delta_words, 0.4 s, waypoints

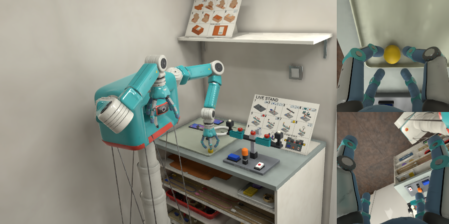R -78 474 1295, 0 100 0, 53 0 85, 126, tips 0 -73 123, 72 0 123, 0 72 123, -72 0 123. L 157 917 1847, 0 100 0, 1 0 100, 45, tips 0 29 123, 28 0 123, 0 -29 123, -29 0 123. Base. Camera 961, -4 34 94, 99 11 0

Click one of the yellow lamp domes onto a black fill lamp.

R right 0 L down 21 close 1t500499500i501500500m500500500r500500500 B500500500
